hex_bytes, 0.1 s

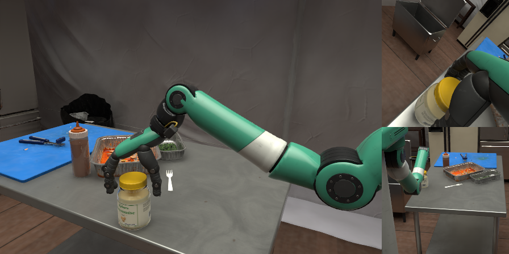R -140 348 630, 0 100 1, -99 0 14, 101, tips 21 -3 153, 30 119 155, 6 118 154. Camera 450, 1 28 96, 100 -2 0

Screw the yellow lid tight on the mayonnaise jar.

8107F78917FA802714260800800800800800800800800800
